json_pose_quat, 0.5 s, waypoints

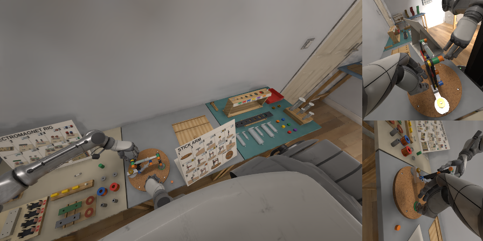R 306 30 112, 36 -34 -87, 78 63 8, 20, tips 16 32 134, 26 68 136, 7 69 135, -11 43 71. L 470 128 163, -31 1 -95, 5 100 0, 11, tips 16 -37 134, 24 -64 136, 7 -64 135, -11 -65 131. Base. Head -24 52. Camera 123 -29 856, 56 -25 -79, -41 -91 0
{"right": {"position": [0.306, 0.030, 0.112], "rotation": [0.244, 0.426, 0.868, -0.074], "gripper": 0.020, "thumb": [0.016, 0.032, 0.134], "index": [0.026, 0.068, 0.136], "middle": [0.007, 0.069, 0.135], "ring": [-0.011, 0.043, 0.071]}, "left": {"position": [0.470, 0.128, 0.163], "rotation": [0.157, -0.027, -0.987, -0.003], "gripper": 0.011, "thumb": [0.016, -0.037, 0.134], "index": [0.024, -0.064, 0.136], "middle": [0.007, -0.064, 0.135], "ring": [-0.011, -0.065, 0.131]}, "base": [0.000, 0.000, 0.000], "head": [-0.420, 0.908]}

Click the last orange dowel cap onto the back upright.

{"right": {"position": [0.296, -0.034, 0.088], "rotation": [0.055, 0.576, 0.816, -0.017], "thumb": [0.015, 0.032, 0.134], "index": [0.026, 0.068, 0.135], "ring": [-0.011, 0.044, 0.071]}, "left": {"position": [0.469, 0.128, 0.163], "thumb": [0.017, -0.037, 0.134], "index": [0.025, -0.065, 0.136]}}
